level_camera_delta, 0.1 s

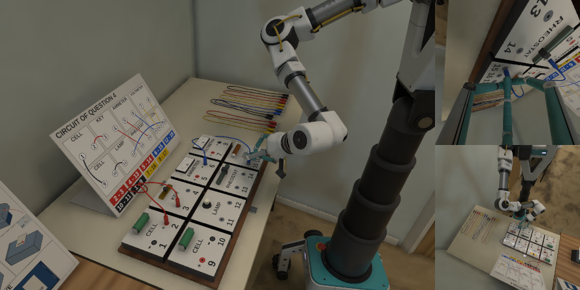R 117 627 787, -40 67 63, -75 -63 19, 12, tips 0 -2 197, 12 7 197, 18 -10 178. Base. Camera 711, 0 60 80, 100 0 0

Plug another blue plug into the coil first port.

R499502499500500500488t500501501i490494497m500500500 B500500500
